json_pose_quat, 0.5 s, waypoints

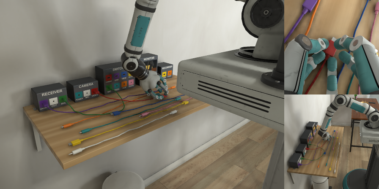R 539 -117 943, -10 -70 -71, -91 35 -22, 25, tips 0 -21 147, 19 -6 147, 13 17 147, -11 17 146, -19 -7 146. Base. Camera -161 588 1336, 71 -59 -38, -63 -77 1
{"arm": {"position": [0.539, -0.117, 0.943], "rotation": [0.245, 0.490, -0.785, 0.291], "gripper": 0.025, "thumb": [0.000, -0.021, 0.147], "index": [0.019, -0.006, 0.147], "middle": [0.013, 0.017, 0.147], "ring": [-0.011, 0.017, 0.146], "little": [-0.019, -0.007, 0.146]}, "base": [0.000, 0.000, 0.000]}

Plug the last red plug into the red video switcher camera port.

{"arm": {"position": [0.540, -0.115, 0.935], "gripper": 0.009, "thumb": [0.000, -0.010, 0.147], "index": [0.010, -0.003, 0.147], "middle": [0.008, 0.011, 0.147], "ring": [-0.006, 0.009, 0.147], "little": [-0.012, -0.004, 0.147]}}
